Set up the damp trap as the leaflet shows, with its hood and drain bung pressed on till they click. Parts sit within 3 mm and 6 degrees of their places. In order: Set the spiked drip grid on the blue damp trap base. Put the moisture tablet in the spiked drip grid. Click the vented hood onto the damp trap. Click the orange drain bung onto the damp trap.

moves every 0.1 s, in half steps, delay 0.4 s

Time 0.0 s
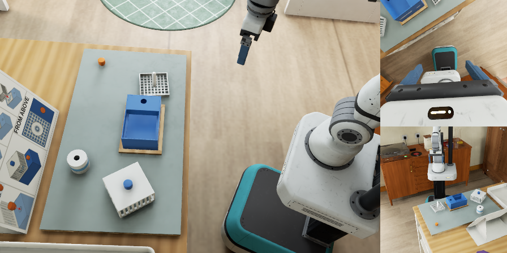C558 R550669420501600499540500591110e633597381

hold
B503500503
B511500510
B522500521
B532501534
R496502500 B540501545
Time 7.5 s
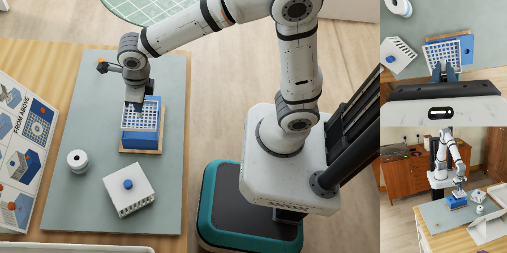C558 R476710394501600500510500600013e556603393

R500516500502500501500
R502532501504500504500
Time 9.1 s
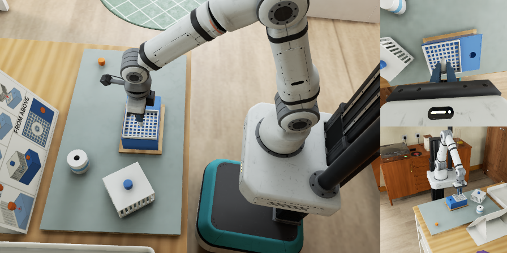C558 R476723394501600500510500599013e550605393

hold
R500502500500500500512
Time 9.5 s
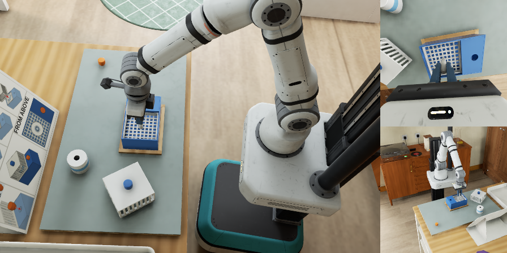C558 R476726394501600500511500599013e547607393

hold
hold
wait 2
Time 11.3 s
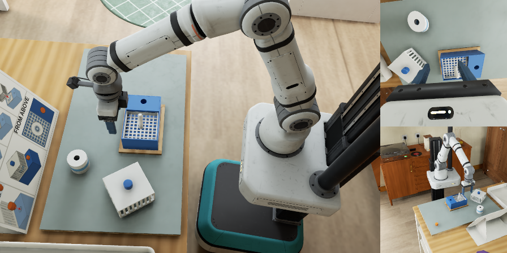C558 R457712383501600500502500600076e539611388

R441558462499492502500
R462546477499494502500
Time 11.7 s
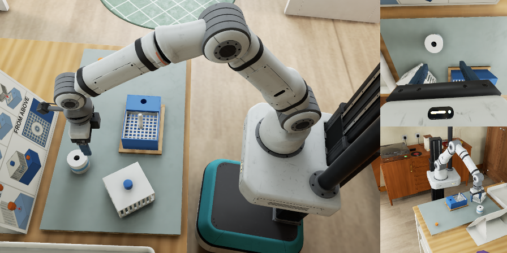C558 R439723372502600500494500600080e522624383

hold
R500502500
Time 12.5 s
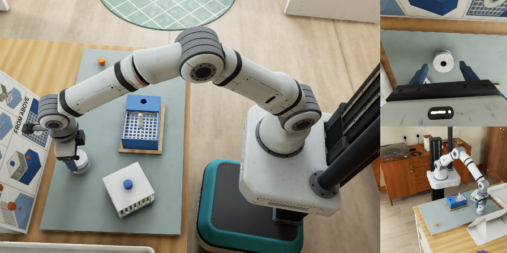C558 R430734366501600500490500599080e513634379

R500530500499500502460
R502518501500500500460
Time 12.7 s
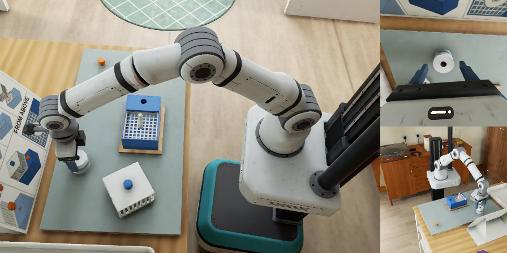C558 R430736366501600500489500599080e512635379

R500506500500500500460
R500502500500500500460
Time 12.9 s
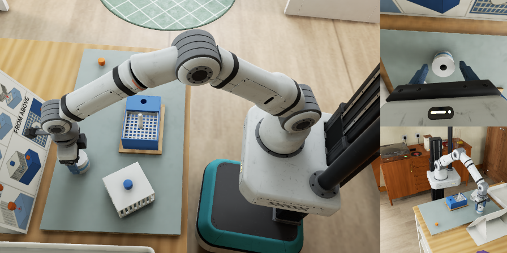C558 R430740366501600500489500599080e511636379

R500500500500500500490
R500500500500500500490
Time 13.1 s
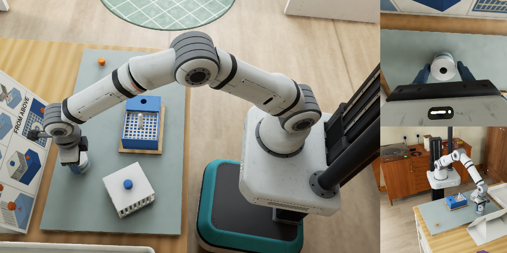C558 R430744366500600500489500599064e510638379

R500500500500500500490
hold
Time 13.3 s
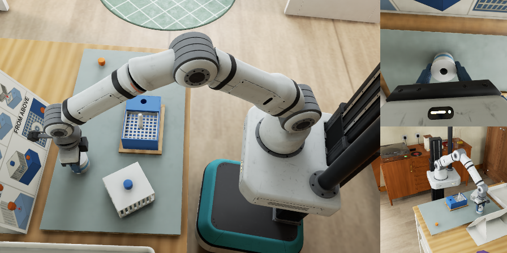C558 R430744366501600500489500599056e510638379

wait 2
R502478501
R505454503500498500500
R524430514499494502500
R548420530500490500500
R563416540500488500500
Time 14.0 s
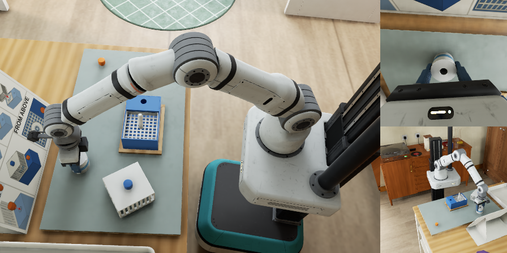C558 R430744366501600500489500599056e510638379

R568422543501488498500
R572428544501488498500
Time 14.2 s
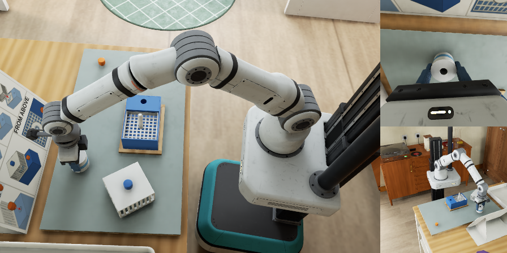C558 R430740366501600500488500599056e511636379

R574432548501488498500
R578434550500490500500
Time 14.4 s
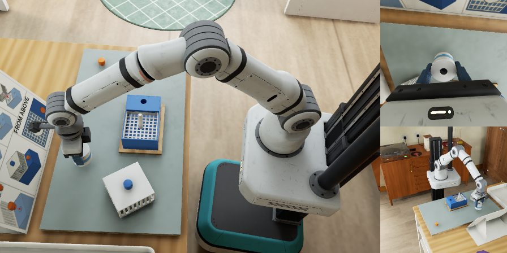C558 R435732369500600500485500599056e517629381

R578436550501490498500
R580440551501488498500
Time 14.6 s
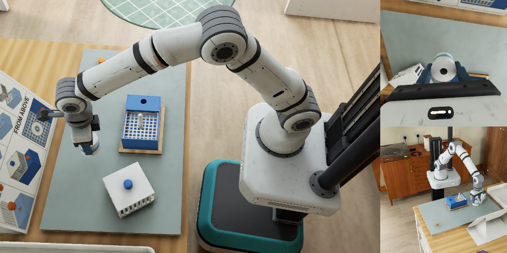C558 R442724373500600500481500598056e524622384

R580448551501488498500
R576460549501490498500
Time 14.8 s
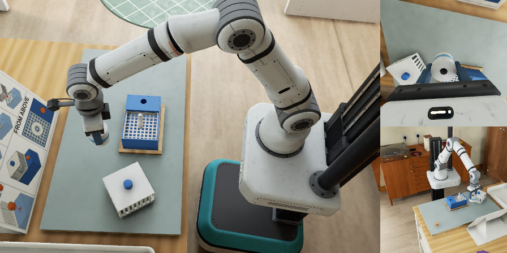C558 R449717378500600500476500597056e533615386

R566476542501492498500
R544496528501494498500
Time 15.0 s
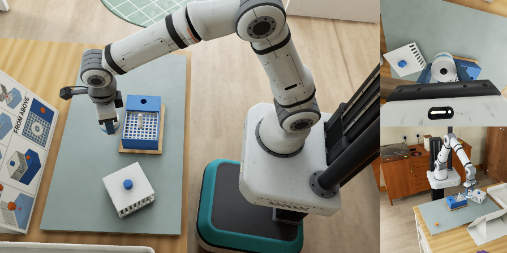C558 R458710383500600499473500596056e541609389

R523510516500496500500
R508512506
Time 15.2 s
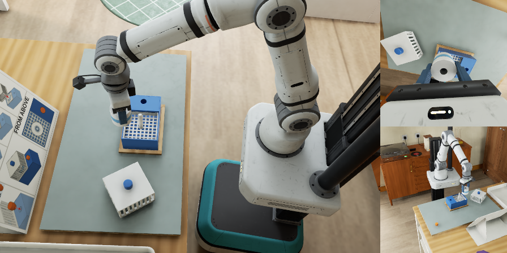C558 R466705388500600500469500595056e550605391

hold
hold
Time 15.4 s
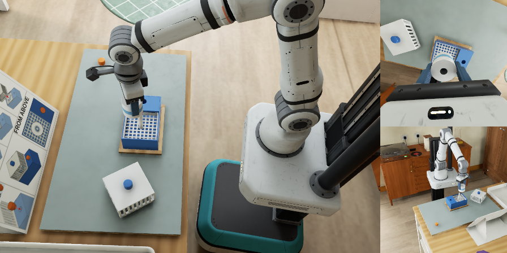C558 R473702392500600500466500594056e557602392

hold
R498520499501498498500
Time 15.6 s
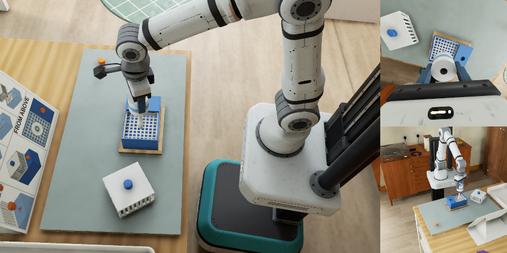C558 R476702394501600500465500594056e559602393

R498540499
R498544499
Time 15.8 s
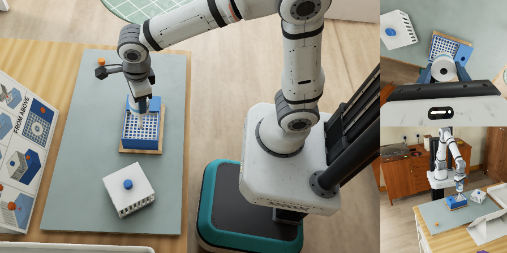C558 R476703394500600500464500593056e559602393

R500536500
R502540501
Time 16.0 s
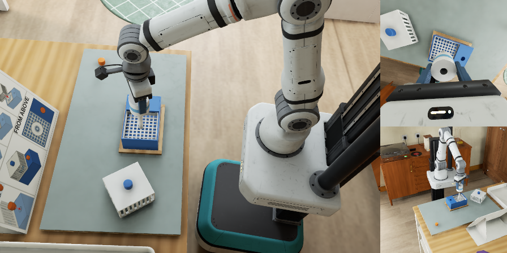C558 R476704394500600500464500593056e559602393

R500554500
R498566499
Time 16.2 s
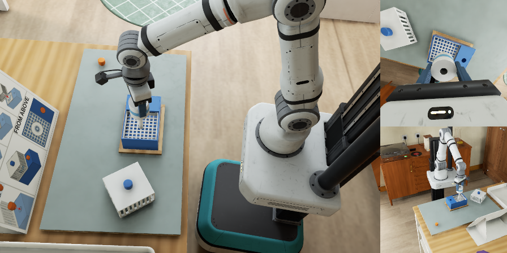C558 R476709394501600500463500593056e557603393

R500570500
R500556500
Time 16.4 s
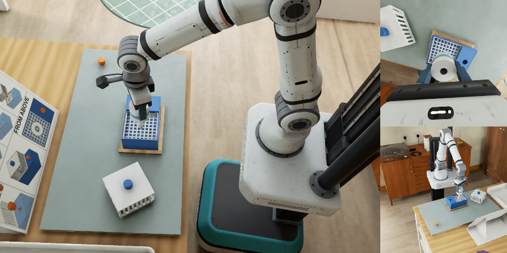C558 R476713394501600500463500593056e555603393

R502538501
R500518500
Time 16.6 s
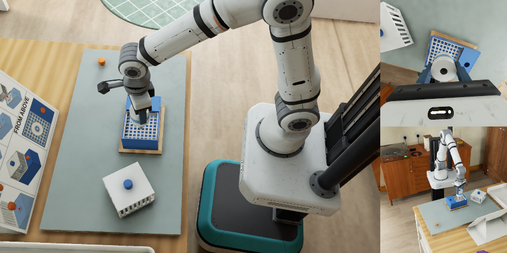C558 R476719394501600500463500593056e552604393

hold
hold
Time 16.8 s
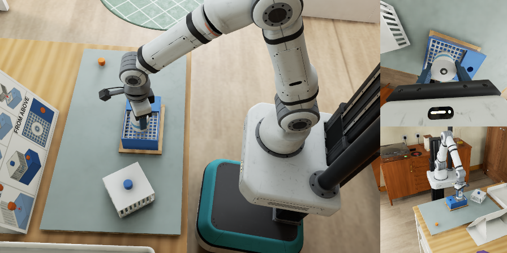C558 R476725394501600500463500593056e547606393

R500502500500500500513
hold
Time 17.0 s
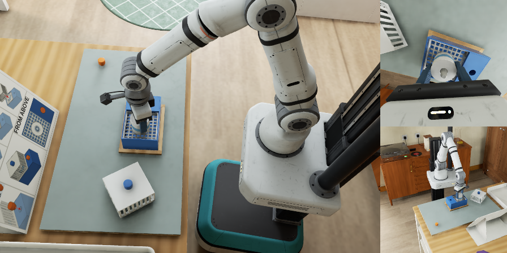C558 R476730394501600500463500593056e545608393

hold
hold
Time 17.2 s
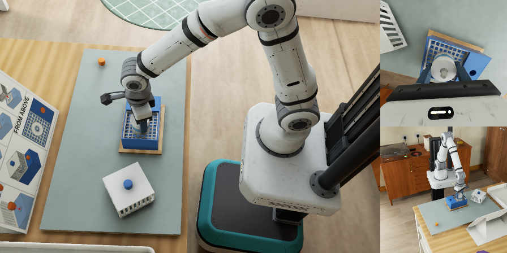C558 R476730394501600500463501593056e544608393

hold
hold
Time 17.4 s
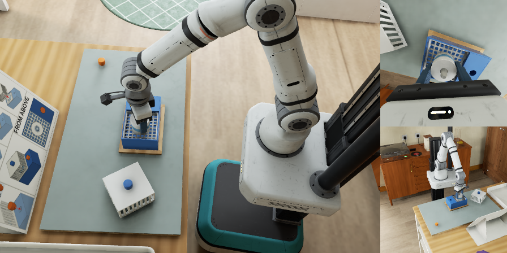C558 R476730394501600500463501593062e544608393

R500478500
R500454500
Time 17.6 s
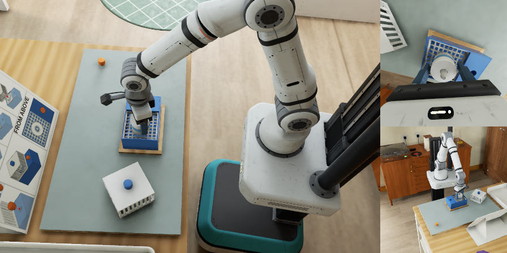C558 R476730394501600500463501593069e544608393

R501426498
R501416489500498500478
R498434454500494500500
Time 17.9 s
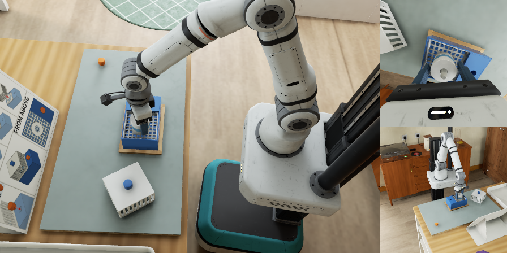C558 R476730394501600500463501593069e544608393

R493464419500488500500
R488492398500486500500
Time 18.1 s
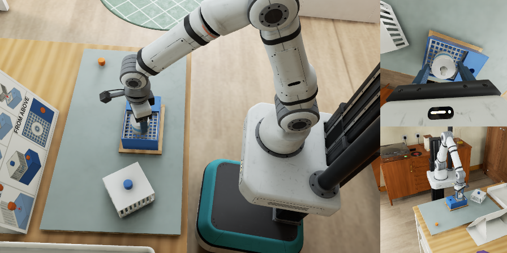C558 R476727394501600500463501593069e547607393

R490506395500486500500
R491516395498486499500
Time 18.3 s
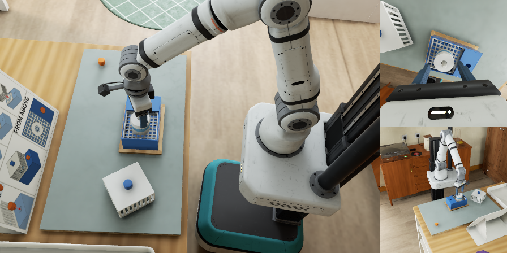C558 R476717393501600500463500593069e552604393

R491522395498486499500
R490528399498486499500
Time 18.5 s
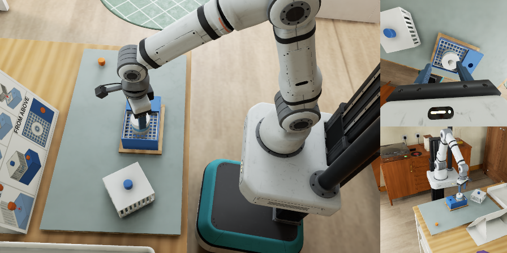C558 R475713385501600500459500591059e554604390

R492530403499486502500
R492534416499488502500
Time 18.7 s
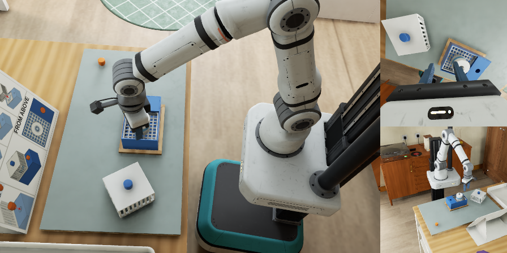C558 R474713375501600500455500589047e552605386

R495534433500490500500
R496532458498492499500
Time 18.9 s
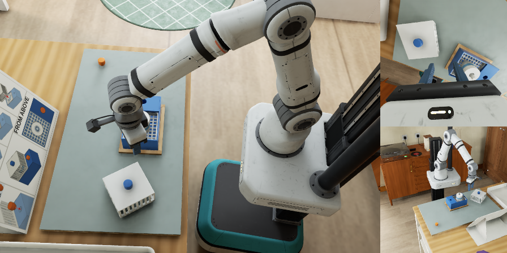C558 R473715364501600500450500587047e549606382

R497526479
R499514493
